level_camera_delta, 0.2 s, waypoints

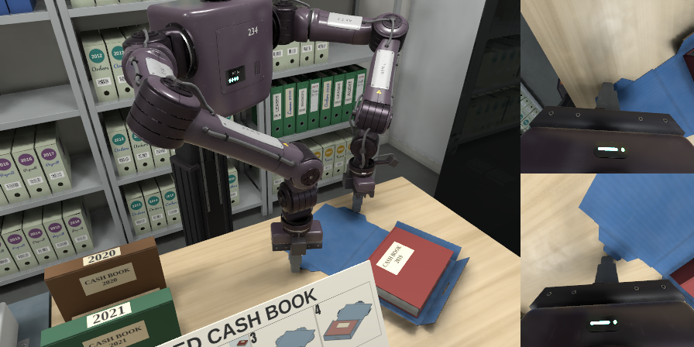R 60 674 637, -1 100 -1, 100 1 6, 0. L 254 679 863, 0 100 0, 7 0 -100, 0. Base. Camera 693, -2 54 84, 100 3 0

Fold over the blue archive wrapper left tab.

R505498505501500499500 L499505500500500500500 B500500500
